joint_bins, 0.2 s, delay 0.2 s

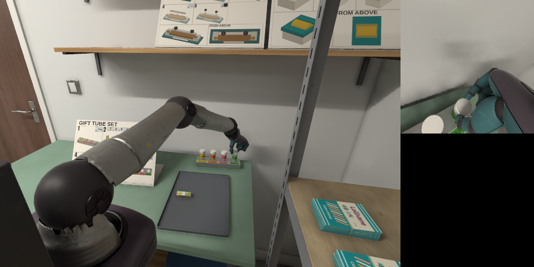R joints 12 82 -19 34 16 25 31, 828 -231 89, 20 17 -96, 70 -71 2, 16, tips 15 25 124, 15 67 126, 7 44 66, -10 41 59, -21 40 54. Torso joints 782. Base. Camera -158 -270 612, 89 21 -40, 23 -97 1

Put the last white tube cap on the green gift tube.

128 128 128 128 128 128 128 3 128 128 128 128 128 128 128 128 128 128 128 128 128 128 128 128 128 128 128
